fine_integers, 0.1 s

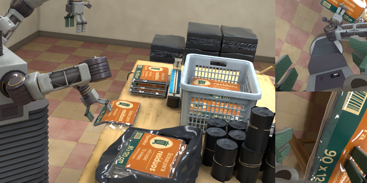R 518 -192 774, 42 -43 -80, 56 -57 60, 112. L 428 -35 1224, 0 0 -100, 0 -100 0, 112. Camera -542 -1803 1713, 58 72 -38, 80 -60 8
51787,-19180,77392,23368,9636,3181,11200,42793,-3459,122394,-31397,-7,28,11200

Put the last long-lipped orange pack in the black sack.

51815,-19316,77829,23305,9606,3221,7200,42800,-3449,122393,-31405,-9,12,11200
